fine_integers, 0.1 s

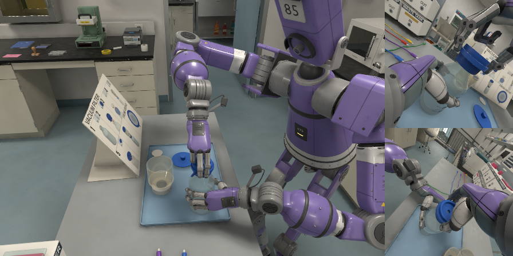R 464 -43 189, 0 1 -100, 56 83 1, 63, tips 14 9 124, 24 86 126, 6 86 125, -10 41 58. L 465 -48 93, 0 -94 -34, -100 0 0, 77, tips 15 0 124, 21 -92 125, 4 -93 125, -13 -93 122. Base. Camera 819 422 712, -47 -69 -56, -82 57 0
46372,-4257,18869,9231,30028,87,6262,1411,859,12439,2407,8610,12557,603,8632,12515,-1005,4073,5829,46505,-4822,9276,14658,-14610,10268,7733,1512,-10,12403,2073,-9160,12538,389,-9326,12514,-1276,-9336,12157,0,0,0

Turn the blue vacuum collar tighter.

46330,-4273,18779,12757,28727,27,4784,1666,4067,11922,2267,6888,12446,546,7000,12213,-1003,4117,5745,46532,-4795,9273,14661,-14593,10262,6238,1557,-3332,12206,2005,-7341,12548,394,-8285,12531,-1252,-8841,12182,-9,13,-1
